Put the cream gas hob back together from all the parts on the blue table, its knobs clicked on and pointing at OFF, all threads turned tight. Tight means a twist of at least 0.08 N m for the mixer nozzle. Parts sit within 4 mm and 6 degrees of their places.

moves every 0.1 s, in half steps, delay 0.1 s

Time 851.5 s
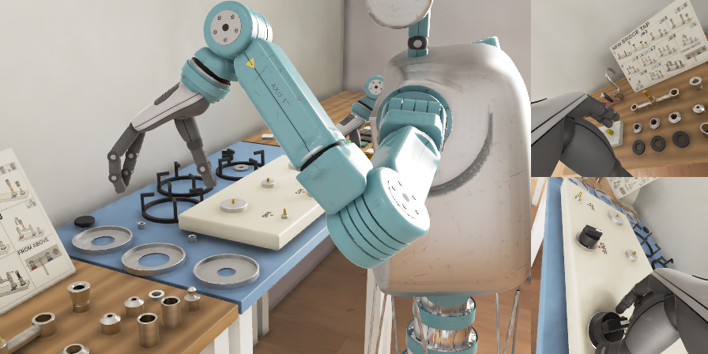C519 R551638672500600500404500472030t515516624i515578625m507544574e638566666 L465572455500600500600500499096t515512623i521394624m504394625e531574423

R500498500
R500496500
R500492500
R500486500
R500480500
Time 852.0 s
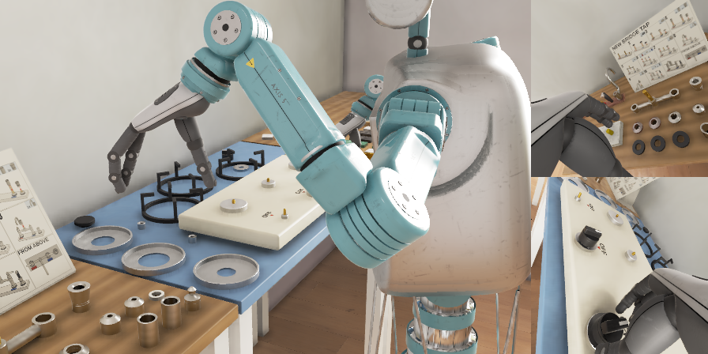C519 R551637672500600500404500472030t515516624i515578625m507544574e639566666 L465572455500600500600500499096t515512623i521394624m504394625e531574423

R497474497
R485468487500502500500
R468464472500504500500
R447470454500508500500
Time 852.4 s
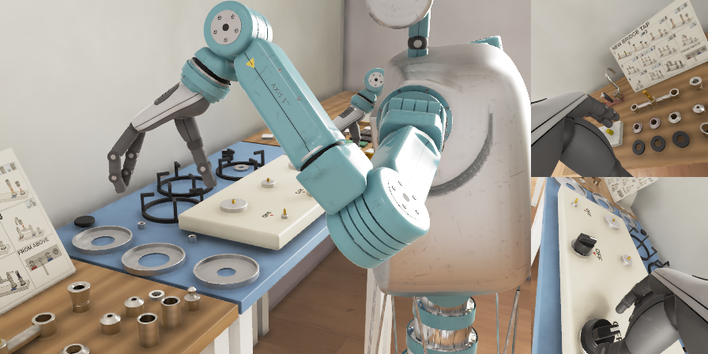C519 R549631671500600500404500473030t515516624i515578625m507544574e638564666 L465572455500600500600500499096t515512623i521394624m504394625e531574423

R429484441500512500500e448498542
R416498426500514500500e420514555
R404504419500514500500
R399506415499516502500
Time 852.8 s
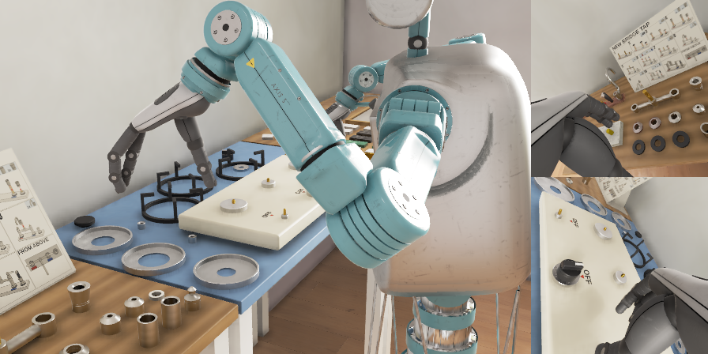C519 R533628657501600501402501480030t515516624i515578625m507544574e622566677 L465572455500600500600500499096t515512623i521394624m504394625e531574423

R398506413499516502500
R398506411499516502500
R396506412500518500500
R396508412500518500500
